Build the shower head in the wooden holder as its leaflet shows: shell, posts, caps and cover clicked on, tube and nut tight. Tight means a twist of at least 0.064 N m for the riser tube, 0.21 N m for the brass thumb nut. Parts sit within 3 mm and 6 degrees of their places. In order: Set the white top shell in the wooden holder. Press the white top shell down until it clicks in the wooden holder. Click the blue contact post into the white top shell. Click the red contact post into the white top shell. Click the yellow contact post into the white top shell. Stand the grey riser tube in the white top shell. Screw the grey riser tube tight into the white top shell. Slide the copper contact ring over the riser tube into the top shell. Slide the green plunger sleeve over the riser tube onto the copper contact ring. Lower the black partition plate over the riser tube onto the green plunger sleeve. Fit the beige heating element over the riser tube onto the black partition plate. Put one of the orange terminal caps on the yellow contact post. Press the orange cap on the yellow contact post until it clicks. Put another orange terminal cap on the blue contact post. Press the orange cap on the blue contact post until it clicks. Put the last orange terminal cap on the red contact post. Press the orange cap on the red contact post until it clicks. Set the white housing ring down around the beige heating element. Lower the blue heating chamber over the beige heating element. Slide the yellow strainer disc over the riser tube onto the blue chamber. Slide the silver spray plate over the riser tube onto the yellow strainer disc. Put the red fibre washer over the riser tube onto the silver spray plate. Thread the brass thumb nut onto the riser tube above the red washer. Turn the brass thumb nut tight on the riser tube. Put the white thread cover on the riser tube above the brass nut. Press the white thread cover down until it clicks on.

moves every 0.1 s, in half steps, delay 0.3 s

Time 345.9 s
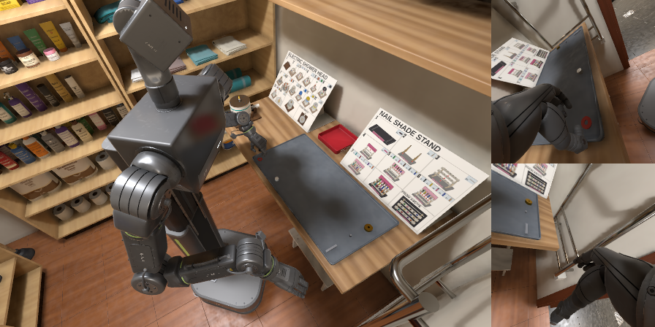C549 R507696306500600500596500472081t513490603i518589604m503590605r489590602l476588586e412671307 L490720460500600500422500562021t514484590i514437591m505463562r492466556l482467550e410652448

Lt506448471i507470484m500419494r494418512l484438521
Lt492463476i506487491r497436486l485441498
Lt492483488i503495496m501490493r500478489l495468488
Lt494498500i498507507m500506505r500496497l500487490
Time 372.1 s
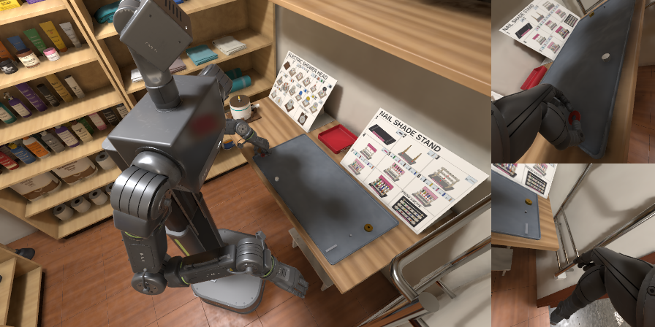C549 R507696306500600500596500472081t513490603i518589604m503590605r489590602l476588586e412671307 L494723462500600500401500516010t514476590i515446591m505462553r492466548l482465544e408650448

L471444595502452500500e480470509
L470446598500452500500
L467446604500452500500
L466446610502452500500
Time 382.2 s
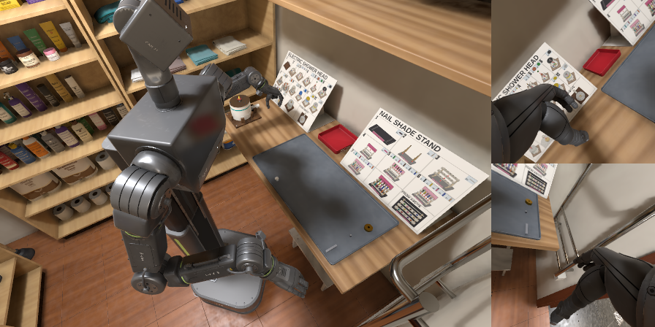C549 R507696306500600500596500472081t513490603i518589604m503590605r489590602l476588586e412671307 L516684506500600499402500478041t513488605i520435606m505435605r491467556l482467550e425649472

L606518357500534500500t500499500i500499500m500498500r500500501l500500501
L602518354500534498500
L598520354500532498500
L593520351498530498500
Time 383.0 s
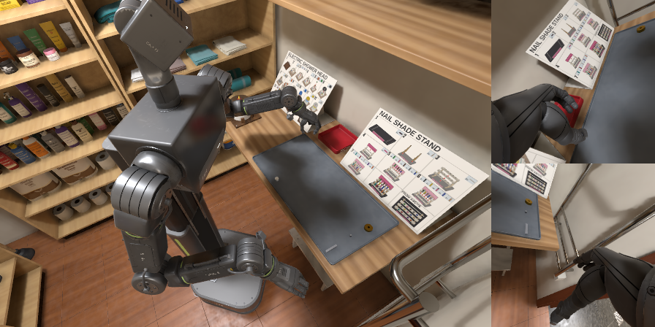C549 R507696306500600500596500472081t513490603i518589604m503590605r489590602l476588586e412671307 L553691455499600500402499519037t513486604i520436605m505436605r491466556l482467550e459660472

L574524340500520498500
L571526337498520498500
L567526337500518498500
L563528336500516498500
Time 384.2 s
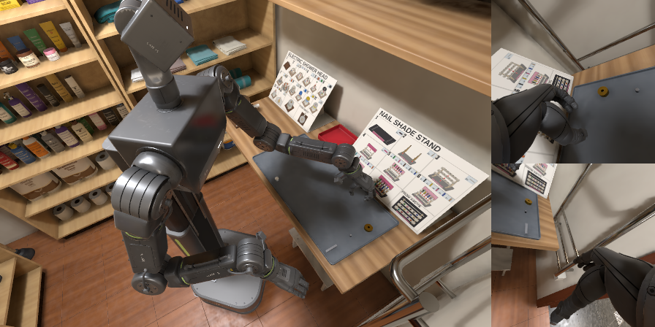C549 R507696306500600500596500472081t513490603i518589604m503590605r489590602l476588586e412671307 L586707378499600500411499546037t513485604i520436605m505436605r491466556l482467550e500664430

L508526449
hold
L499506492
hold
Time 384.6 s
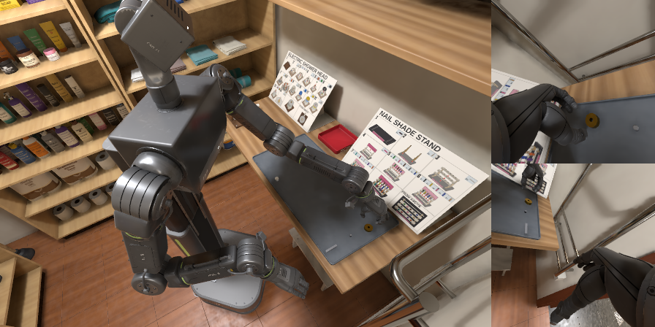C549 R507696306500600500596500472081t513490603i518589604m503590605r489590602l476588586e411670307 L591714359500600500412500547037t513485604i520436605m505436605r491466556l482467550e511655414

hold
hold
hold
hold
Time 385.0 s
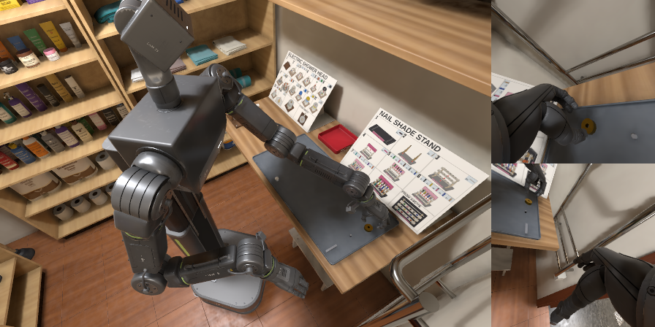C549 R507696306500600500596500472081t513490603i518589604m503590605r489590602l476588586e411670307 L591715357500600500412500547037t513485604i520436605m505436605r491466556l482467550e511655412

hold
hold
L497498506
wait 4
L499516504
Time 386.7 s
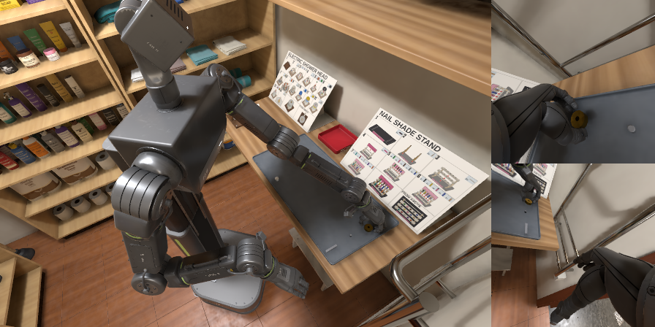C549 R507696306500600500596500472081t513490603i518589604m503590605r489590602l476588586e411670307 L591726359500600500412500547037t513485604i520436605m505436605r491466556l482467550e514651406

Lt500495500i500504500m500504500
Li500504500m500504500
Lt500496500i500504500m500504500
Lt500496500i500504500m500504500
Li500504500m500504500
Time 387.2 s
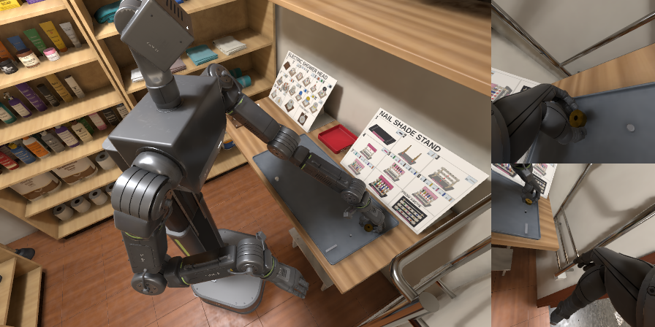C549 R507696306500600500596500472081t513490603i518589604m503590605r489590602l476588586e411670307 L591726359500600500412500547031t513482604i520439605m505438605r491466556l482467550e514651406

Lt500499500i500499500m500504500
Lt500498500i500501500m501500500
Lt500493498i500503499m500502499r500500498l500500498
hold
Lt500495499i500502500m500502499r500500497
L498498502t500495499l501500498
Lr500500498
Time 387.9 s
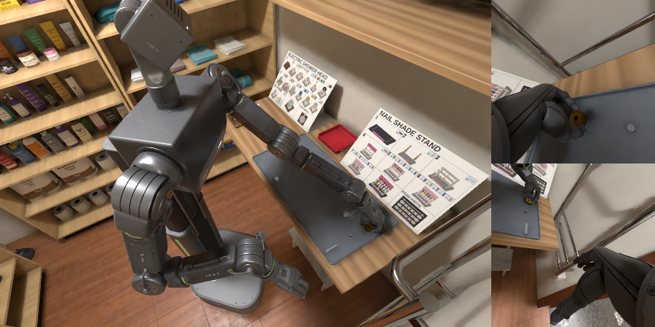C549 R507696306500600500596500472081t513490603i518589604m503590605r489590602l476588586e411670307 L591726359500600500412500547025t513479605i520442605m505442605r491466555l482467550e514651406

Lt501494499i499503499m500503499r500500498l501500498
Lr500500498l500500498
Lr500500498
hold
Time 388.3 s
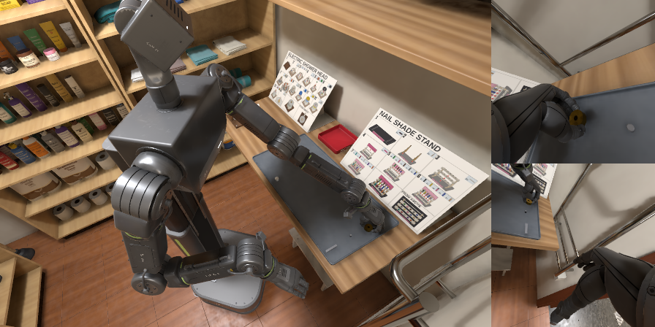C549 R507696306500600500596500472081t513490603i518589604m503590605r489590602l476588586e411670307 L591726359500600500412500547024t513479604i520442606m505442605r492466552l482467547e514651406

L497490504
L496476510t500493499r500499499l500499499
L491460529i500504499m500503499
L482446560500498500500r500499499
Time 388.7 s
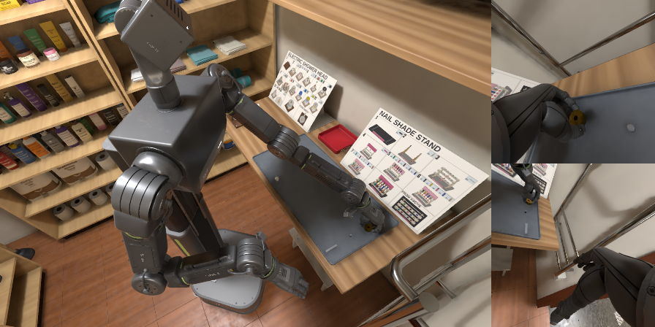C549 R507696306500600500596500472081t513490603i518589604m503590605r489590602l476588586e411670307 L591726359500600500412500547024t513479604i520442605m505442605r492466550l482467545e514651406

L472440597500496500500t500493498m500504499r500499499
L465440628500494500500t500492498r500499498l500499499
L458442647500492500500
L453446656500488500500
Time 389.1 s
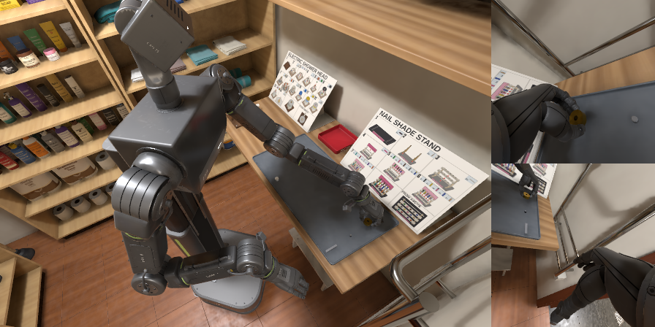C549 R507696306500600500596500472081t513490603i518589604m503590605r489590602l476588586e411670307 L590720364500600500412500547023t513478605i520443605m505442605r492465549l482466544e510656414

L448452658500486502500t501492498l500500499
L444454659500484502500
L442458659502482502500
L438458658502478502500e429476626
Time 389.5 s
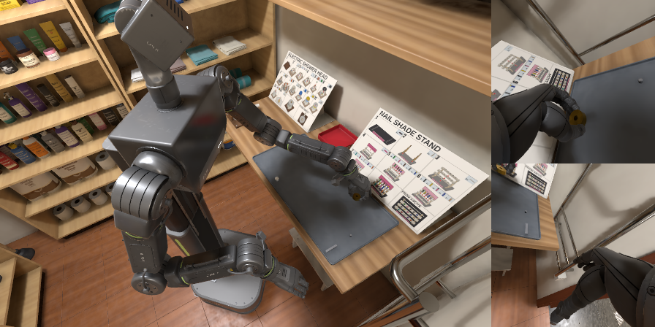C549 R507696306500600500596500472081t513490603i518589604m503590605r489590602l476588586e411670307 L583710388501600500409501542023t513478604i520443605m505442605r492464548l481465543e501663437

L434460658502476502500
L431462655500474500500
L427462654500470500500
L425464652502468500500
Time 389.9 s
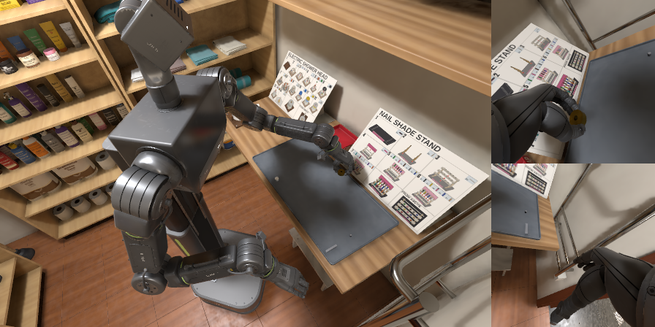C549 R507696306500600500596500472081t513490603i518589604m503590605r489590602l476588586e412671307 L573703418501600500404500529023t513478604i520443605m505442605r492464547l481465543e486661464

L421466649502464502500
L417466649502462502500
L414468646502458502500e386460540
L410468646502456500500e381468521
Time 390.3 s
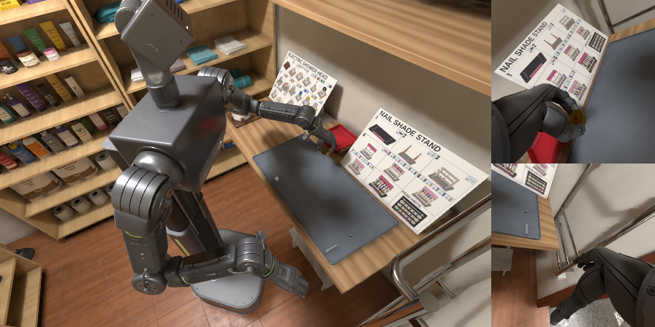C549 R507696306500600500596500472081t513490603i518589604m503590605r489590602l476588586e412671307 L560697444501600500401501512023t513478604i520443605m505442605r492464547l481465543e469653480

L406470645502454500500
L402470644502450500500
L398472642502448502500
L392474641502444502500
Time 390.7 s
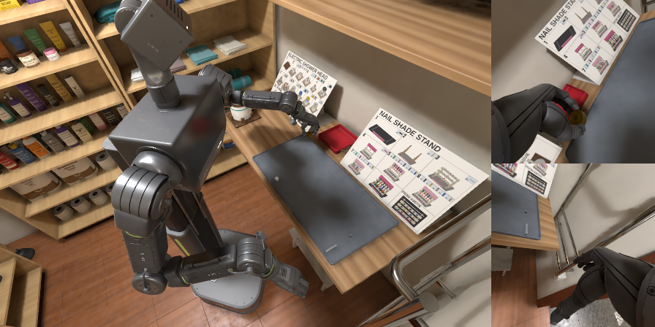C549 R507696306500600500596500472081t513490603i518589604m503590605r489590602l476588586e412671307 L548692465501600499400501491023t513478604i520443605m505442605r492464547l481465543e455648485

L389476636502442502500
L387476636504440501500e416498456
L386478632504438501500e432512444
L382480627502436502500
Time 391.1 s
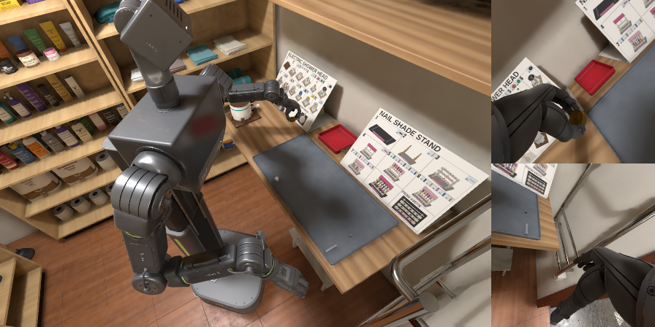C549 R507696306500600500596500472081t513490603i518589604m503590605r489590602l476588586e412671307 L529687491500600499409500458023t513478604i520443605m505442605r492464547l481465543e432644481

L382484619502434502500
L383486613502434502500
L383488609502434500500
L386490603502434500500
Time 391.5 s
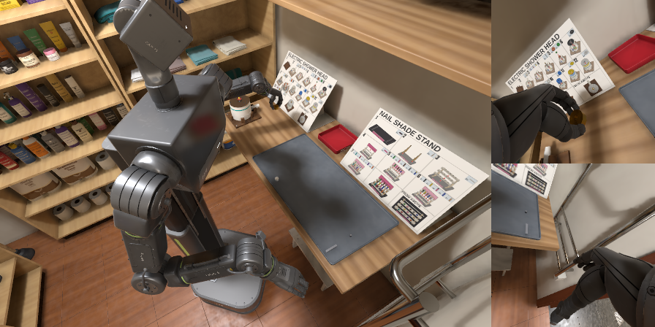C549 R507696306500600500596500472081t513490603i518589604m503590605r489590602l476588586e412671307 L513684510500600500426500433023t513478604i520443605m505442605r492464547l481465543e424645475

L385492599502434502500
L388496593502434502500
L388500589502434502500e496500497
L391504584500436500500
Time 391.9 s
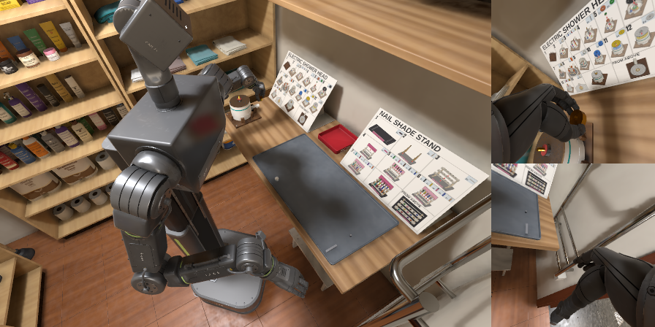C549 R507696306500600500596500472081t513490603i518589604m503590605r489590602l476588586e412671307 L492682530500600500460500408023t513478604i520443605m505442605r492464547l481465543e418645469

L401510575502442500500
L417520560502452500500
L441526541502464502500
L464528525500478502500
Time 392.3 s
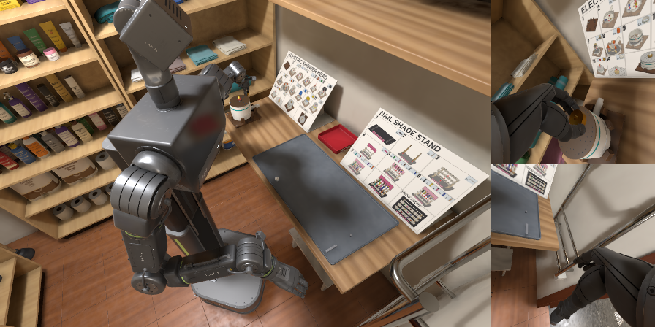C549 R507696306500600500596500472081t513490603i518589604m503590605r489590602l476588586e412671307 L476682543500600500491500400023t513478604i520443605m505442605r492464547l481465543e417645469

L482522511500488502500
hold
hold
hold
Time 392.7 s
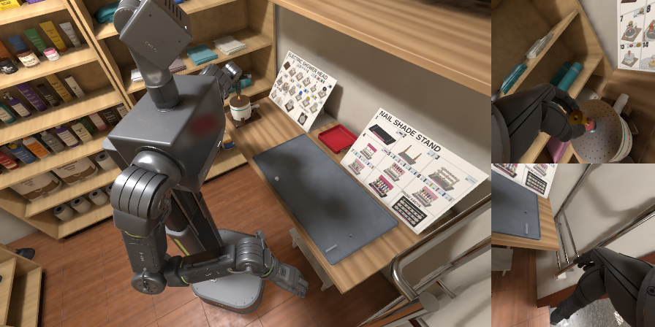C549 R507696306500600500596500472081t513490603i518589604m503590605r489590602l476588586e412671307 L467687550500600500511500401023t513478604i520443605m505442605r492464547l481465543e419647469

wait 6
L501498494
hold
hold
hold
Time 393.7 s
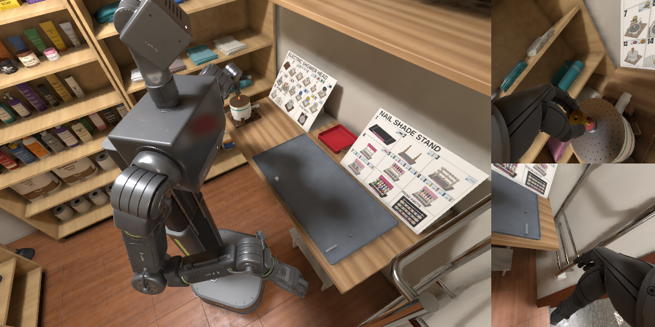C549 R507696306500600500596500472081t513490603i518589604m503590605r489590602l476588586e412671307 L466687550499600500511500401023t513478604i520443605m505442605r492464547l481465543e420647469

hold
L500504498
L503512496
L503518496
L503520496
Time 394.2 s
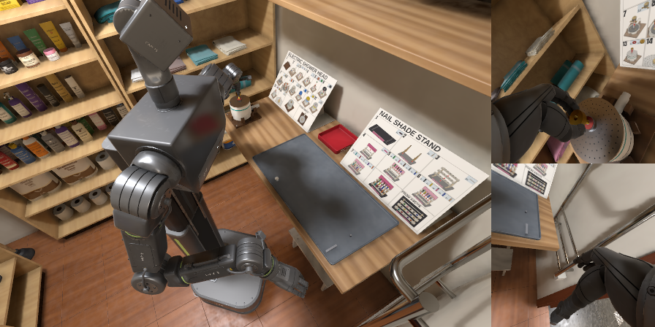C549 R507696306500600500596500472081t513490603i518589604m503590605r489590602l476588586e412671307 L466688550499600500511500401023t513478604i520443605m505442605r492464547l481465543e420647469

L500522498m499505498
L500522498
L498516498
hold
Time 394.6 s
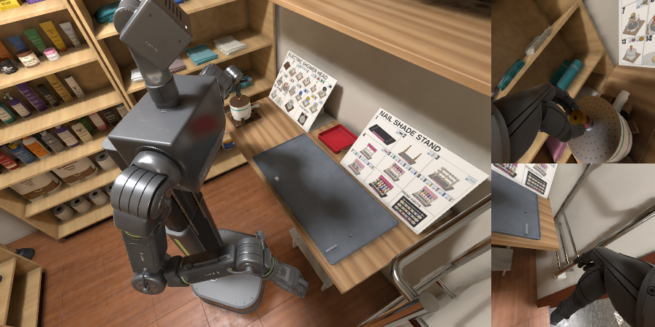C549 R507696306500600500596500472081t513490603i518589604m503590605r489590602l476588586e412671307 L467690550499600500511500401023t513478604i520442605m505442605r492464547l481465543e420648468

hold
hold
hold
hold
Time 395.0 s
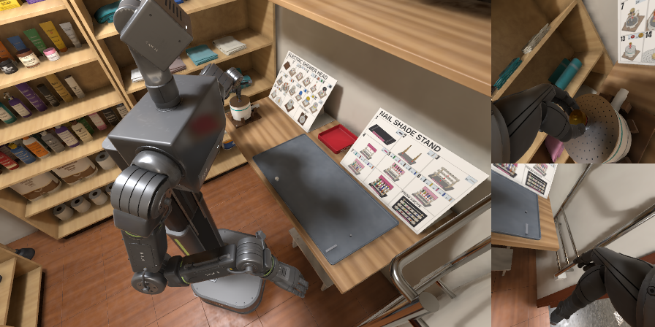C549 R507696306500600500596500472081t513490603i518589604m503590605r489590602l476588586e412671307 L467693550499600500511500401023t514478604i520442605m504442605r492464547l481465543e421649468

hold
L501498496
Le516522488
Le528534480
hold
Lt499493499m501505499
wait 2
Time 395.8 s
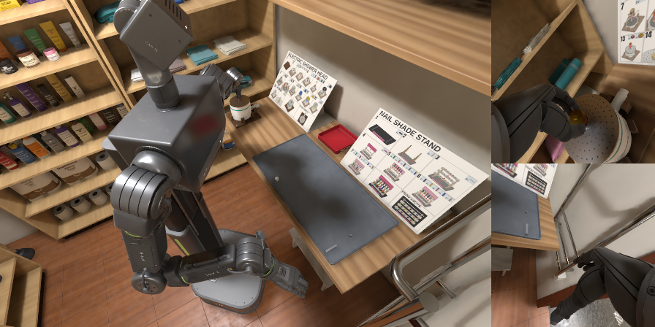C549 R507696306500600500596500472081t513490603i518589604m503590605r489590602l476588586e412671307 L467693550499600500511500401023t514478604i520442605m504442605r492464547l481465543e424653466

hold
L500500498t499492498i499506499m500506498
L500500498500506498500t499490497m500507498
L500500498500540498500
L500500498500580500500
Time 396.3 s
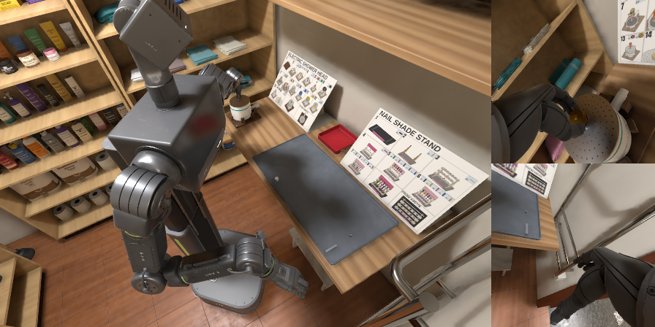C549 R507696306500600500596500472081t513490603i518589604m503590605r489590602l476588586e412670307 L467693550499600500511500401023t514477604i520442605m505442605r492464547l481465543e424653465

L500500498500608500500e444450507
L498500498500620498500e459454514
L498498498500624498500e482468521
L500498498500626498500
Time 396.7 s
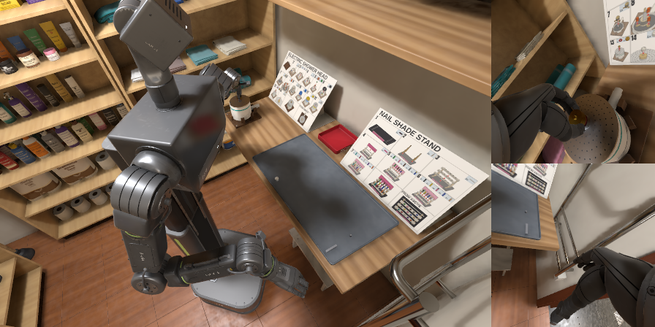C549 R507696306500600500596500472081t513490603i518589604m503590605r489590602l476588586e412670307 L467693550499600500492500400022t513477604i520443605m505442605r492464547l481465543e421651465

L500498498500626498500
L500498498501628496500
L502498498501628496500
L502498498501622496500e573454585
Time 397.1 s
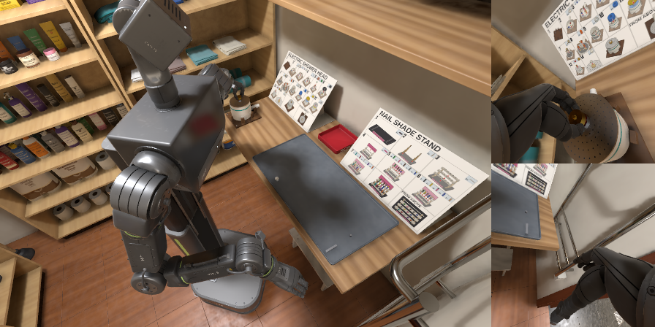C549 R507696306500600500596500472081t513490603i518589604m503590605r489590602l476588586e412671307 L467693550498600499430498429022t512477604i520443605m505442605r492464547l481465543e416644469

L502496498501586496500
L502496498500548498500t502490498
hold
hold
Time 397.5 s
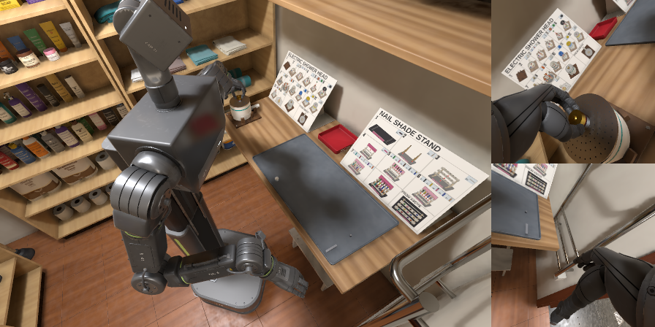C549 R507696306500600500596500472081t513490603i518589604m503590605r489590602l476588586e412671307 L466693550499600500400499494022t512477604i520443605m505442605r492464547l481465543e424637481

hold
hold
L503498496500502500500t500494499i500502500m500503499
Lt500500499i500500501m500501500
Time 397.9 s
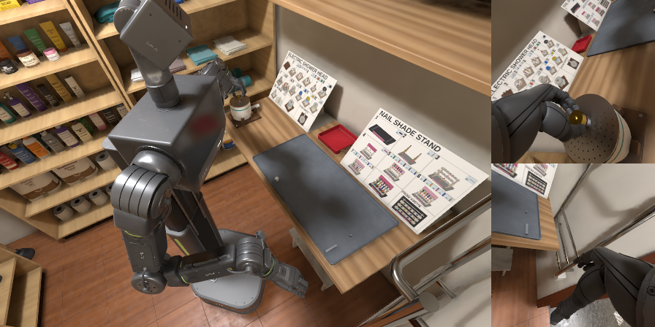C549 R507696306500600500596500472081t513490603i518589604m503590605r489590602l476588586e412671307 L467693550500600500401500515022t514478604i520444605m505443605r492464547l481465543e428634486

L501502496500504500500t500501500i500499500m500499500
L501504496500496500500t500501500i500498500m500498500
L498504498500460500500t500501500i500497499m500497500
L498502498500416500500t500501500
L499500496500386500500m500499500e430548416
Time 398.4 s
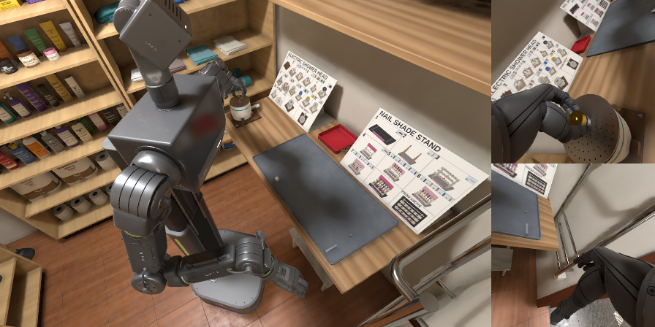C549 R507696306500600500596500472081t513490603i518589604m503590605r489590602l476588586e412671307 L467693550500600500401500516025t513480604i520443606m505443605r492464547l481465543e429634486

L501496494502372498500i500499500r500500501l500501502e448564407
L501496496502366498500l500501503
L502494498505364497500r500500501l501501502e492564426
L502496500504364499500r500500501
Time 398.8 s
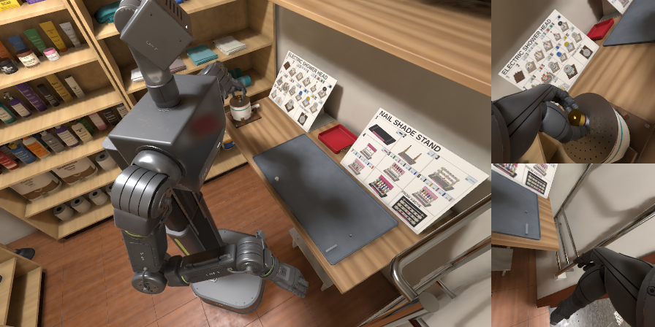C549 R507696306500600500596500472081t513490603i518589604m503590605r489590602l476588586e412671307 L466694550498600499405498470029t513481604i520440605m505440605r492464547l481465543e419641475

L502496500504364499500r500500501
L500496500504364499500r500500501
L500494500504370501500t499497500i500501500m500501500r500502506l500501505e583558487
L500494500504404501500t499495500i500504500r500502506
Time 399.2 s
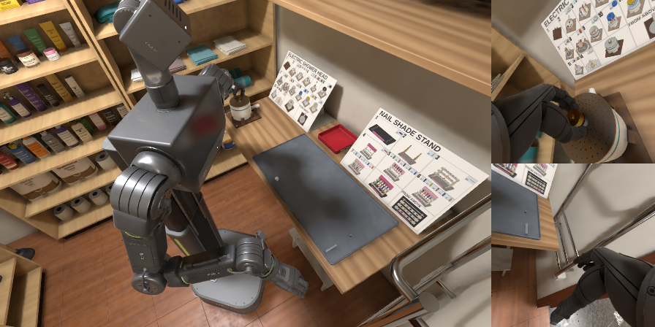C549 R507696306500600500596500472081t513490603i518589604m503590605r489590602l476588586e412671307 L467694549499600498444498417030t513482604i520440605m506438605r492464549l482466545e418649466

L500496500504444503500i500499500m499500500
L498498498502474502500t500496500m500500499
L496498497t500499500i499501500m500502500
L496498497500494500500t501494498i499505499m500504499r500500499l501500499
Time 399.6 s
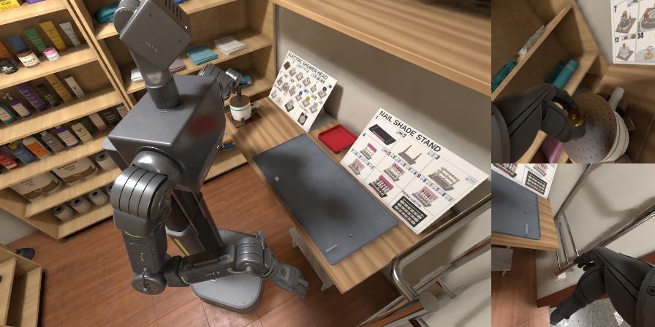C549 R507696306500600500596500472081t513490603i518589604m503590605r489590602l476588586e412671307 L467694550501600499516499401026t513478604i520441605m506439606r492466555l482467550e431659463

L498498500500504500500t501493498m500505499r500500497l501500498
L500498500500542500500
L500498498500584502500t500493498l501500498
L498498498500616500500t500491498i500505500r500500498l500500498
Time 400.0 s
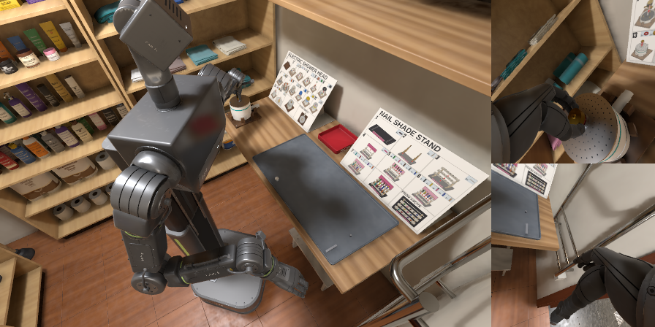C549 R507696306500600500596500472081t513490603i518589604m503590605r489590602l476588586e412671307 L467694549500600500524500403024t513477604i520440605m505440605r492466555l482467550e432660463

L498498498500630498500t501489497i500505499m500504498r500500498
L498498498501634496500t501488497i500506499m500505498r500500498l500500498
L498496500501634496500t502487496i499507498m500507498r500500498e473442544
L500496500501632496500r500500498l500499498
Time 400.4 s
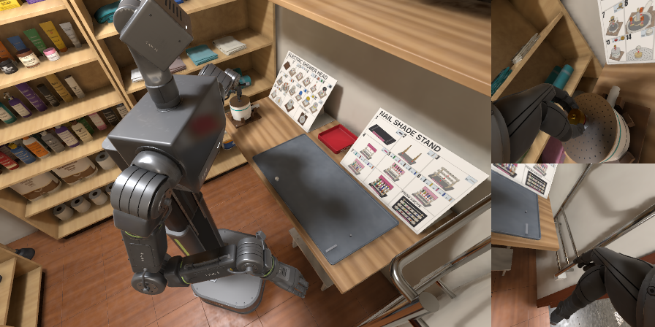C549 R507696306500600500596500472081t513490603i518589604m503590605r489590602l476588586e412671307 L467694549498600499477499403023t512476604i520441605m505440605r492466552l483467547e421652464

L502496498501634496500r500499498
L504496499501636496500l500499498
L505496497501630496500t501491498i500505499m500504499e571446590
L505494497503594496500t501497499i500502500m500501500l500500501
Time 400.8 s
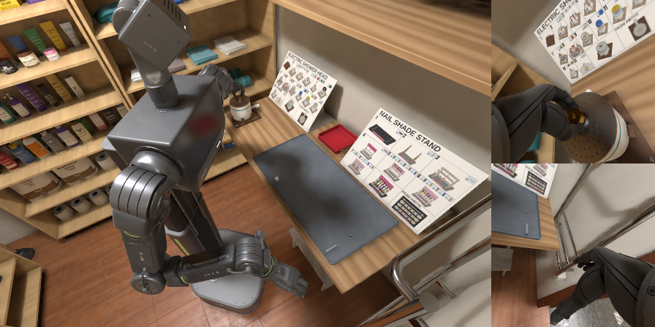C549 R507696306500600500596500472081t513490603i518589604m503590605r489590602l476588586e412671307 L466694550498600499415498447023t512476604i520441605m505440605r492467549l482467545e419642473

L505494497502554498500t501500500i500499500m500499500r500501501e533464544
L503496496500524498500t501500500i500498500m500498500
L501496496500502500500t500499500
L500498498500460502500
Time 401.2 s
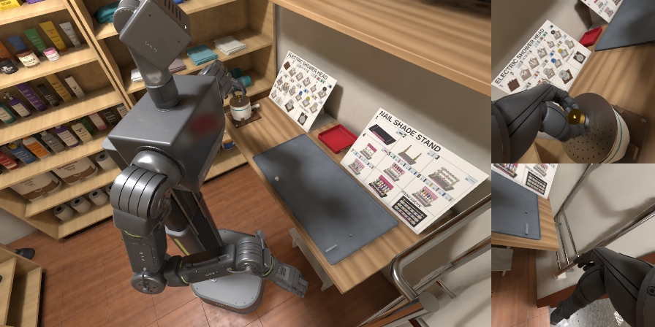C549 R507696306500600500596500472081t513490603i518589604m503590605r489590602l476588586e412671307 L466694550500600500400500510024t512478604i520441605m505441605r492466548l482466544e428635485

L500500498500416502500i500501500m500501500e439534438
L501500496500384500500t500497499e435556413
L501496494502370498500t500497499
L503496496502366498500t500496499m500501500e458550418
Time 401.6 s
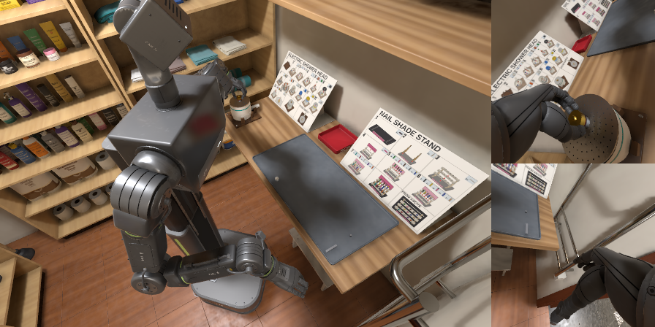C549 R507696306500600500596500472081t513490603i518589604m503590605r489590602l476588586e412671307 L467694550500600500400500510028t512480604i520440605m505439605r492467549l482466545e427635485

L505496497504366499500t500498500
L504496499504366499500e513564441
L502496500504366499500t501500500i500501500m500503499
L500496502504364499500e563566474
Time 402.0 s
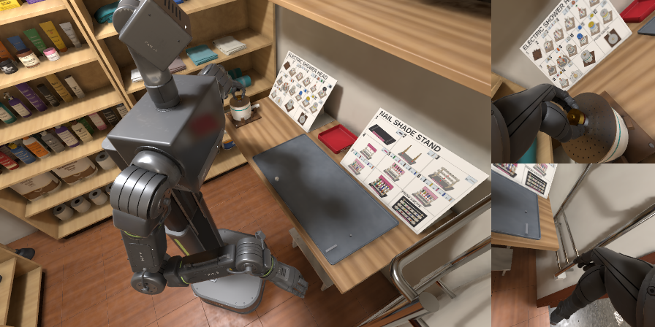C549 R507696306500600500596500472081t513490603i518589604m503590605r489590602l476588586e412671307 L466694549498600499417498444025t512477604i520440605m505439605r492467549l482466545e417642472

L498496502504370501500t501500500i500499500m500501500r499500506l500501505
L498494500504404501500t501494499i499502500m500503500r499499505l500501504
L498496498504444503500t501488497i499505499m500505499r500499502l500500501
L498496498502474502500t502486496i499506499m500506498r500500498l501499498
